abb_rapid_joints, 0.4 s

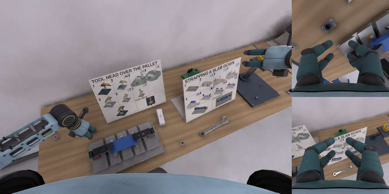R joints -28 71 41 127 66 -62 111, 498 -389 1269, 76 7 -64, 9 -100 0, 24, tips 19 -20 131, 19 20 131, -19 20 131, -19 -20 131. L joints -6 60 -28 116 47 -76 112, 323 303 928, 0 -1 -100, -27 -96 1, 34, tips 19 25 131, 19 -25 131, -19 -25 131, -19 25 131. Torso joints 901. Base. Head 0 57. Camera 122 0 1588, 54 0 -84, 0 -100 0
T_ROB_R: MoveAbsJ [-28.2,70.8,40.9,127.2,65.7,-61.8,111.5], vmax, fine, tool0;
T_ROB_R: g_MoveTo 24.0;
T_ROB_R: Set_thumb [18.6,-20.0,131.3];
T_ROB_R: Set_index [18.6,20.2,131.0];
T_ROB_R: Set_middle [-18.6,20.2,131.1];
T_ROB_R: Set_ring [-18.6,-20.2,131.3];
T_ROB_L: MoveAbsJ [-6.4,60.1,-28.2,116.1,47.2,-75.7,111.9], vmax, fine, tool0;
T_ROB_L: g_MoveTo 34.2;
T_ROB_L: Set_thumb [18.8,25.3,130.9];
T_ROB_L: Set_index [18.6,-25.1,131.0];
T_ROB_L: Set_middle [-18.6,-25.1,131.0];
T_ROB_L: Set_ring [-18.6,25.4,130.7];
Set_torso [901.2];
Set_base [0.0,0.0,0.0];
Set_head [0.0,57.2];

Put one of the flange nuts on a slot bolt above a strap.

T_ROB_R: MoveAbsJ [-28.2,70.9,40.9,127.2,65.7,-61.8,111.6], vmax, fine, tool0;
T_ROB_R: g_MoveTo 23.9;
T_ROB_R: Set_index [18.6,20.4,131.0];
T_ROB_R: Set_middle [-18.6,20.3,131.0];
T_ROB_R: Set_ring [-18.6,-20.7,131.2];
T_ROB_L: MoveAbsJ [-20.7,71.0,-13.4,101.5,62.5,-61.3,117.2], vmax, fine, tool0;
T_ROB_L: g_MoveTo 34.6;
T_ROB_L: Set_thumb [18.8,25.5,130.9];
T_ROB_L: Set_index [18.6,-25.4,131.1];
T_ROB_L: Set_middle [-18.6,-25.4,131.1];
T_ROB_L: Set_ring [-18.6,25.7,130.8];
